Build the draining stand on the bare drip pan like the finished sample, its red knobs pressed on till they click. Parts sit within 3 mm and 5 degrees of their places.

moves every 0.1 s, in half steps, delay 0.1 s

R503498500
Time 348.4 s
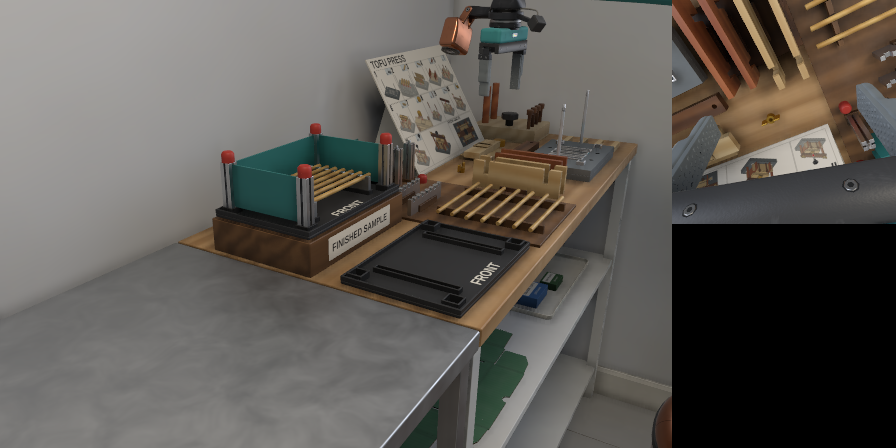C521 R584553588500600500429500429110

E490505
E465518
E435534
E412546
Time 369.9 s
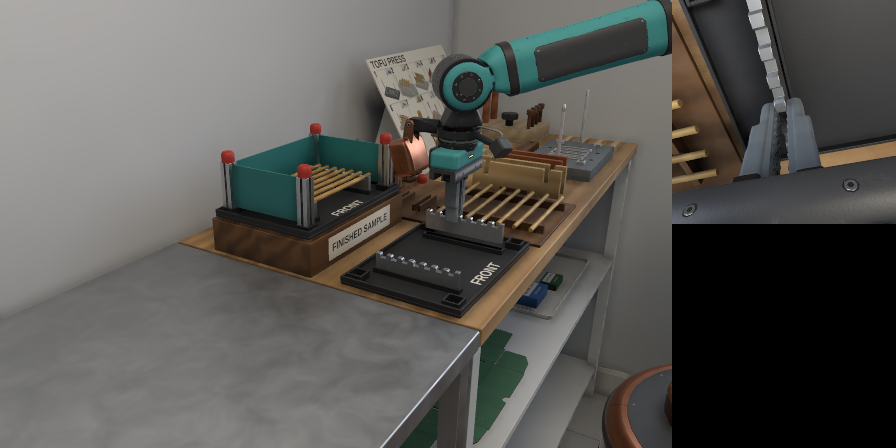C521 R548594505500600500444500417008

hold
R501502502
R501508502
R501514502
R502518499
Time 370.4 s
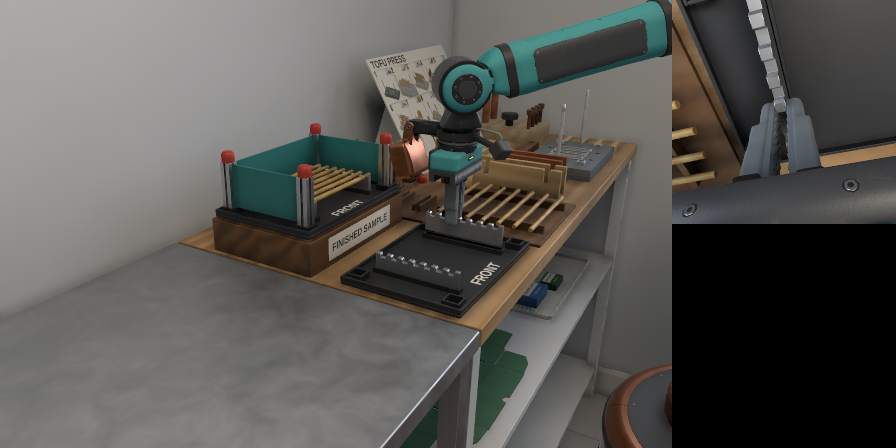C521 R548595505500600500444500417008

R502518499
R502518499
R503512501
hold
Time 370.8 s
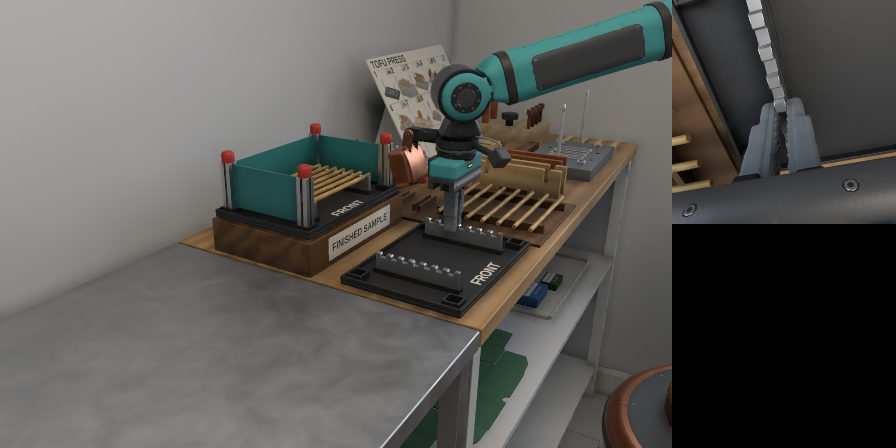C521 R548599505500600500444500417008

hold
R503500501500500500511
hold
hold
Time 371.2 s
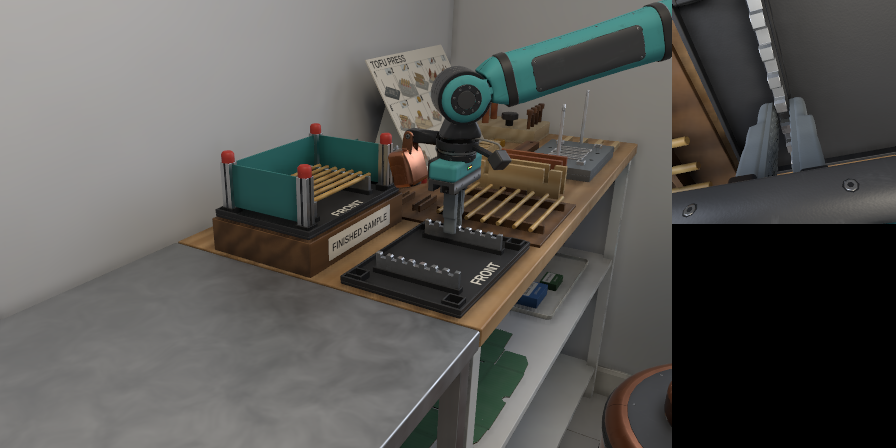C521 R548599505500600500444500417019

hold
R504494499
R503480501
R503466501
R506456506500494500500
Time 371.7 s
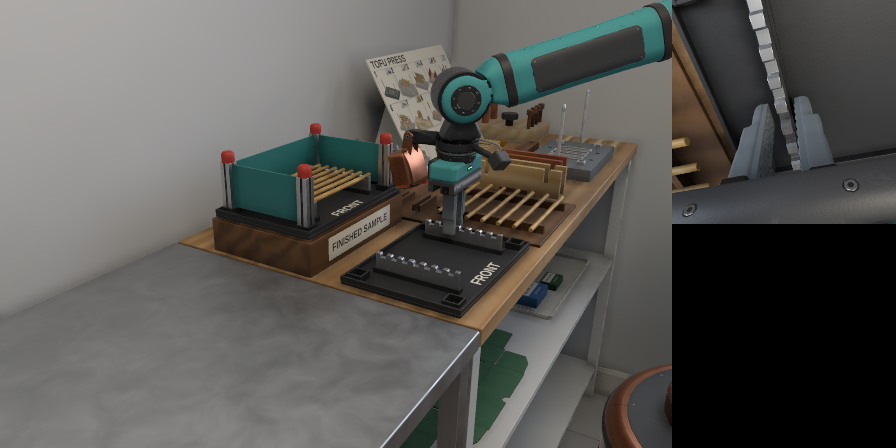C521 R548599505500600500444500417019

R511458512500486500500
R518470524500476500500
R523482535500466500500
R528492544500458500500
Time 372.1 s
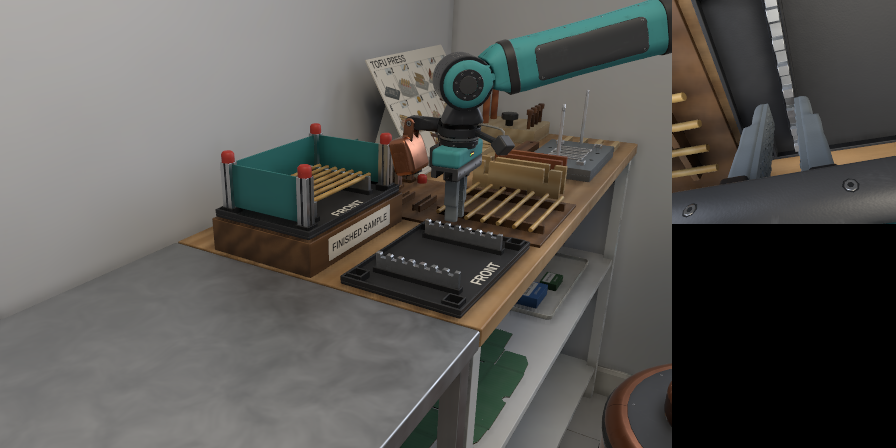C521 R549593506500600500449500414019

R533498548500452500500
R534500550500448500500
R535500551500448500500
R531500553501448502500
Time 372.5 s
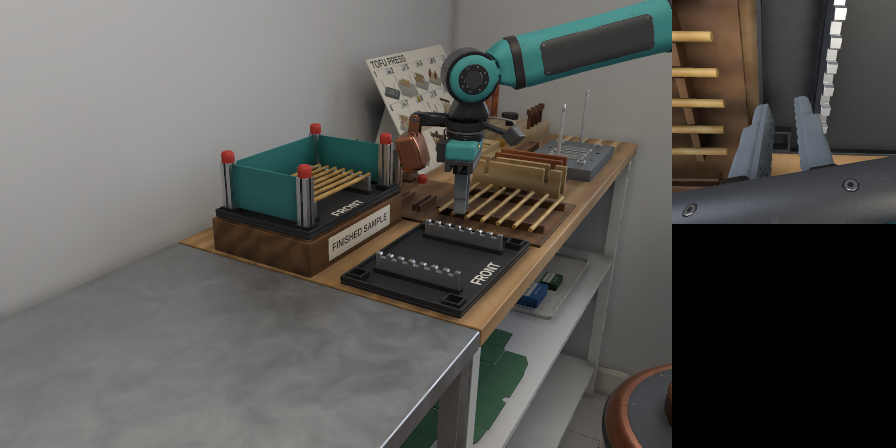C521 R553592513500600500471500404019

R529500555500448502500
R527500555500448500500
R525500556500448500500
R521500556500448500500
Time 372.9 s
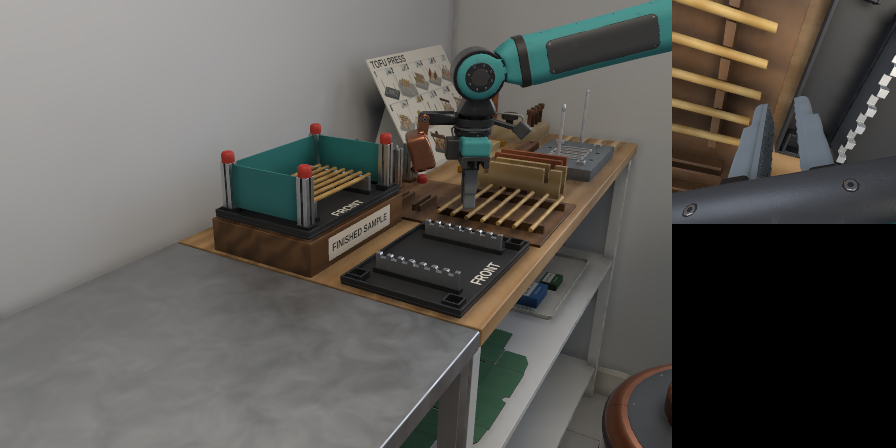C521 R557593522500600500499500400019

R517500557500448500500
R513500558500448500500
R510500559500448500500
R506500560502448501500
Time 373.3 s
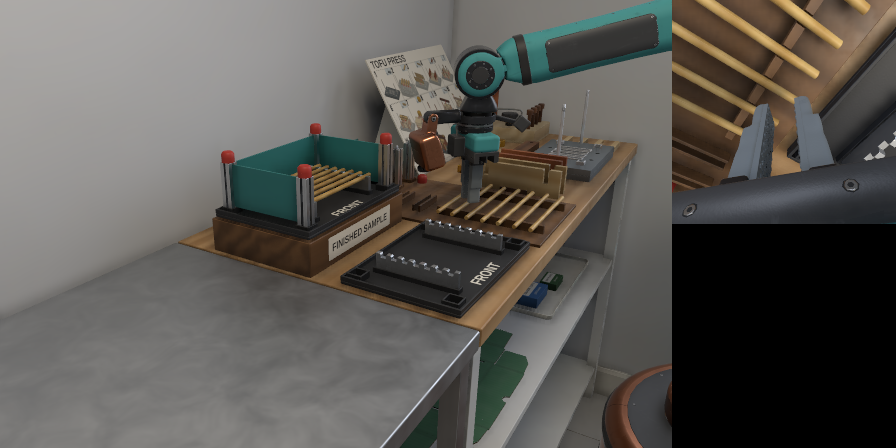C521 R560593530500600500527500404019

R505500559502448501500
R500500559502448501500
R498500560500448500500
R495500561500448500500
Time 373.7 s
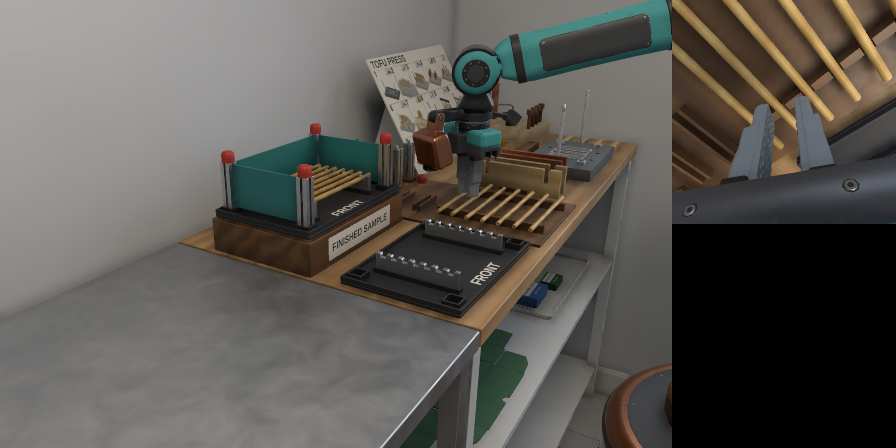C521 R560594540500600500553500415019

R495500561500448500500
R497500557500452500500
R498502551500456500500
R498508540500468500500
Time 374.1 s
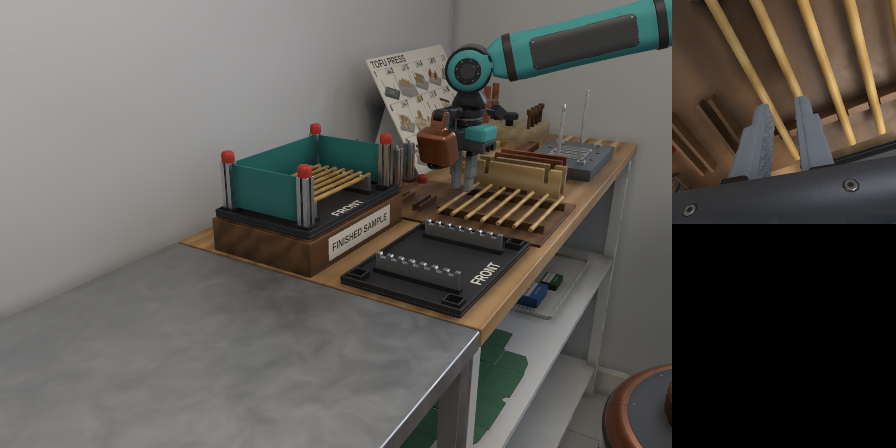C521 R559594549500600500574500433019

R498514527500478500500
R501512514
hold
hold
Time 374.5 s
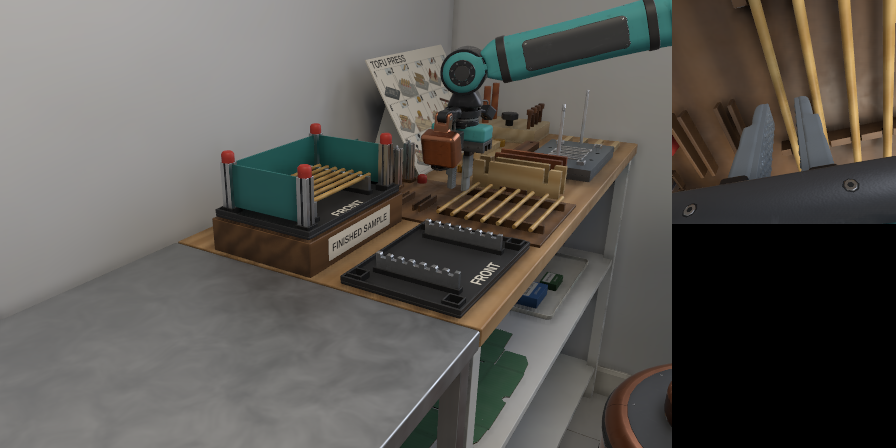C521 R559596554500600499583500445019

hold
hold
R502508499
R502520499503500501500
R502528499
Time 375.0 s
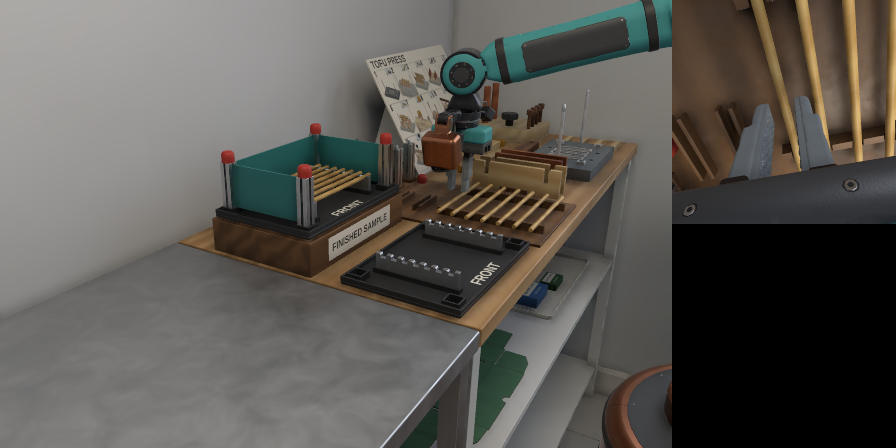C521 R559597554500600500584500445019

R503528501
R503518501
hold
hold
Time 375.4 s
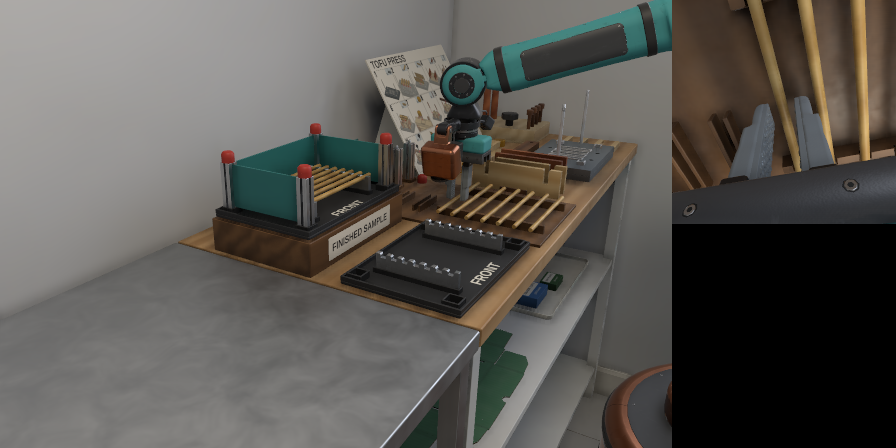C521 R559601554500600501584500445019

hold
R502498499500500500481
hold
hold
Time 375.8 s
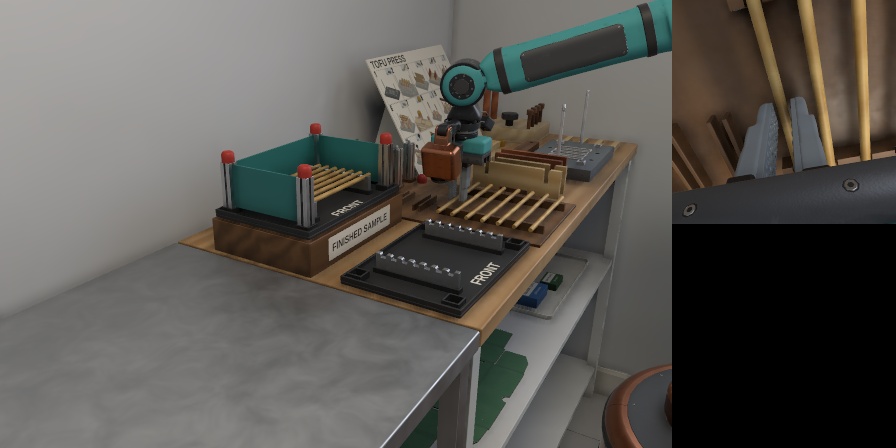C521 R559602554500600501584500445007

hold
R503488501
R503472501
R499454491
R492442477
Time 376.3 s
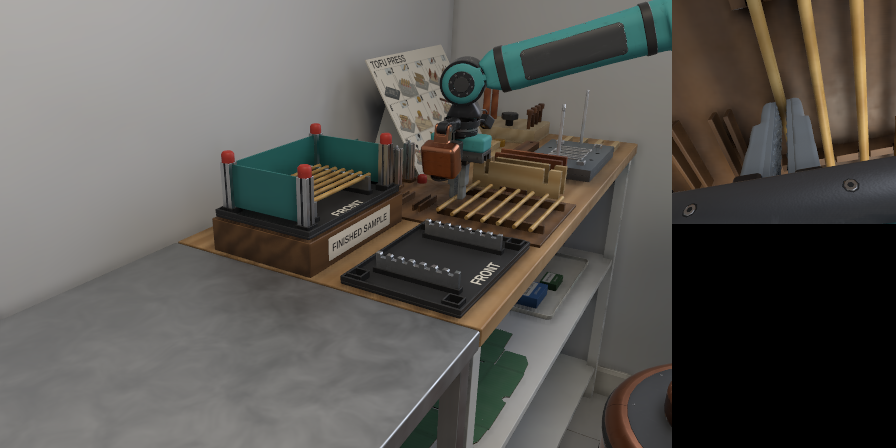C521 R559600554500600501584500445007

R477446450
R463462421
R448478395
R442490378
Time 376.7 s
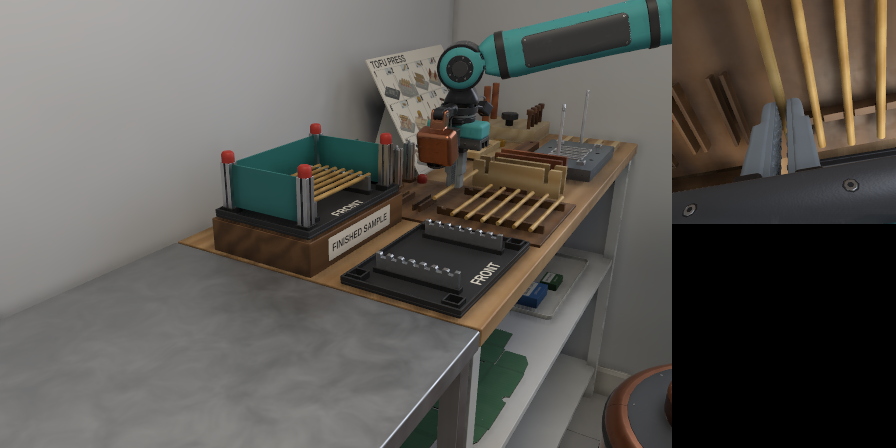C521 R555592547500600501584500445007

R438494369498500501500
R435496364
R435496364498502501500
R433496362
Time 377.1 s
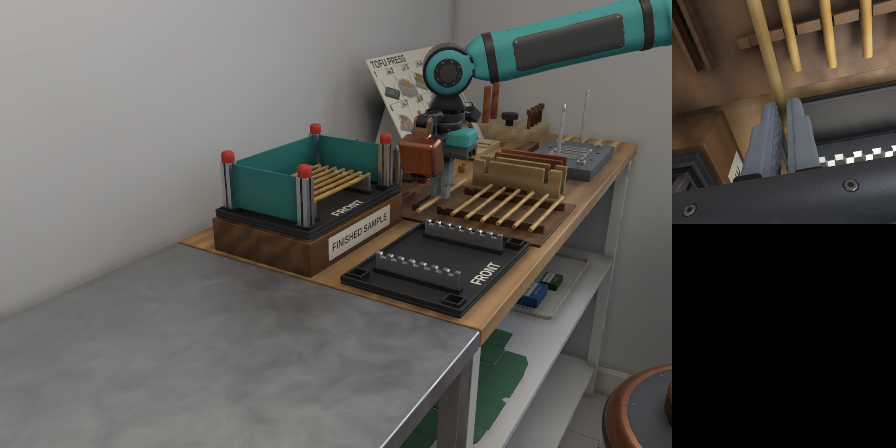C521 R545592527500600501584500445007

R434496364
R435496363
R439496370
R446496382
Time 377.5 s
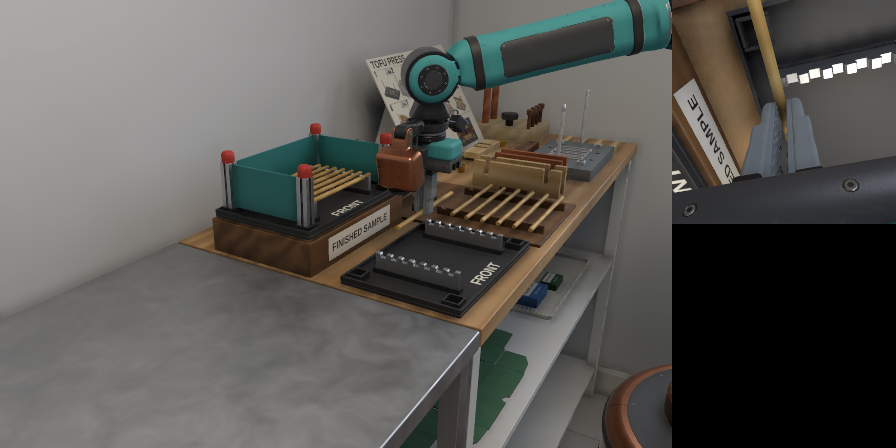C521 R534591505500600501583501445007

R457502406498502501500
R471508438
R485512464
R494508485
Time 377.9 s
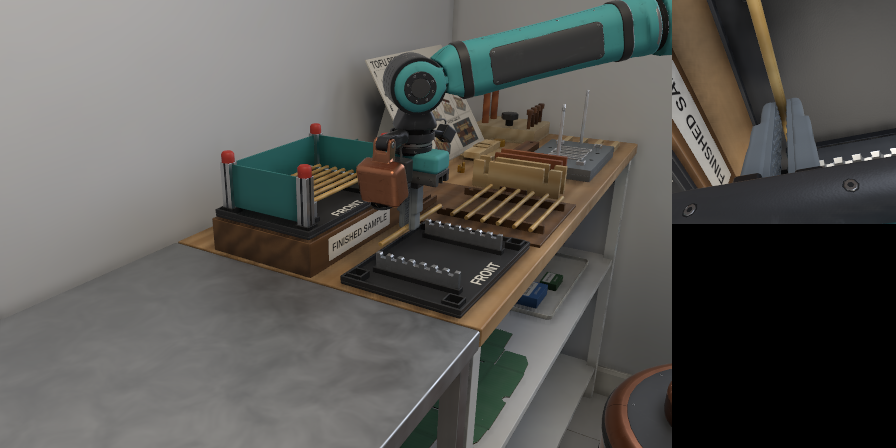C521 R527592491500600501583500444007

hold
hold
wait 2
R502506499
R502514499497498499500
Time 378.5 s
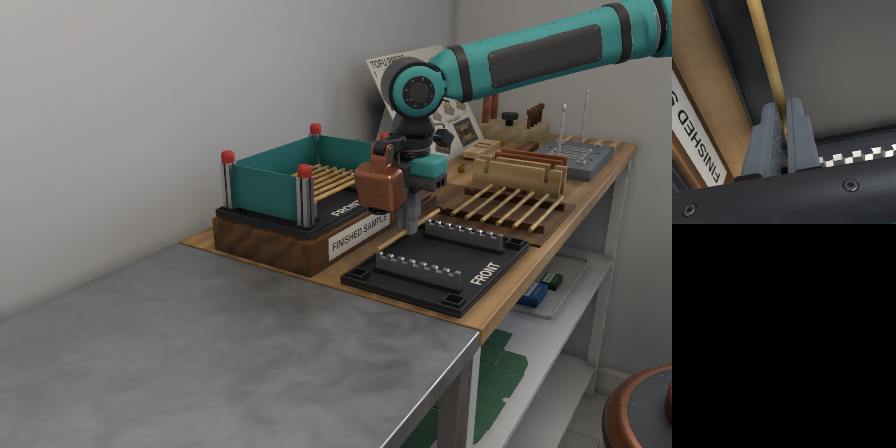C521 R526593490500600500583500444007

R503520501
R503522501
R504516499500500500500
hold
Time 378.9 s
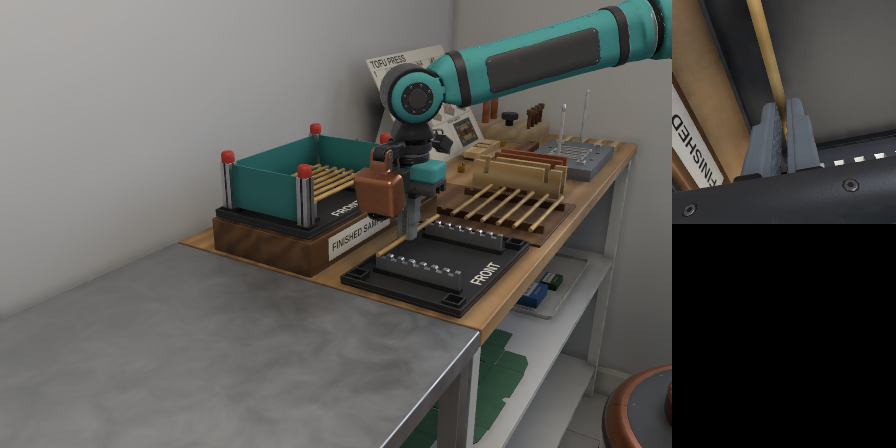C521 R526596490500600499583499444007

hold
hold
R502498499500500500510
hold
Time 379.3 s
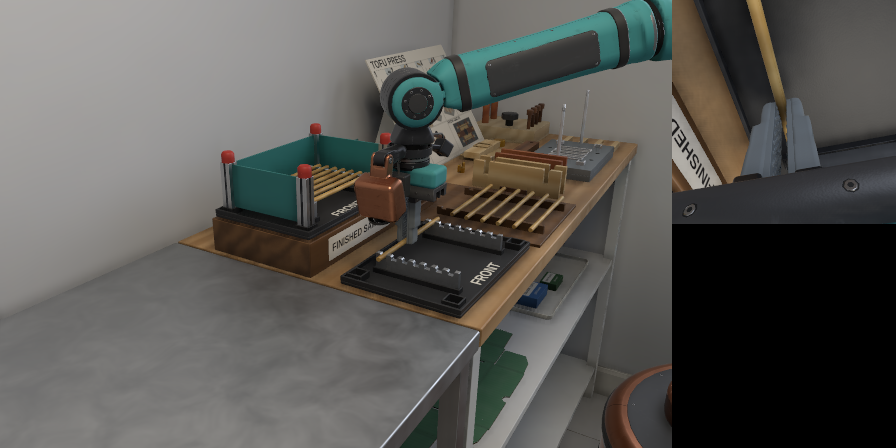C521 R527597490500600500583500444007

hold
hold
R503494501
R504482502
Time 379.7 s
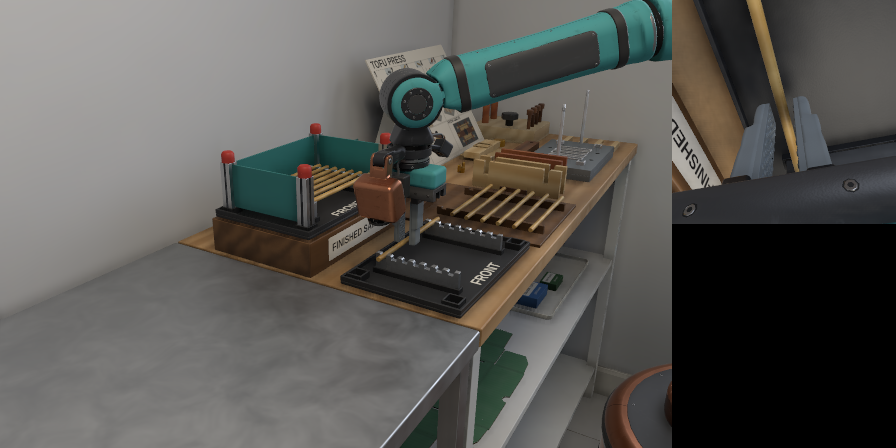C521 R527598490500600500583500444017

R506466506498500501503
R515460519
R526464538
R546476568
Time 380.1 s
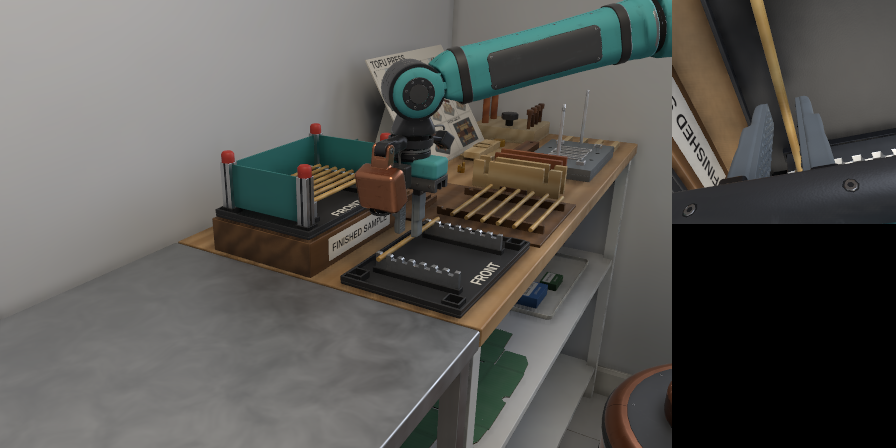C521 R527594491500600499583500444020

R561486594
R574492614
R581494624503498501500
R583496627
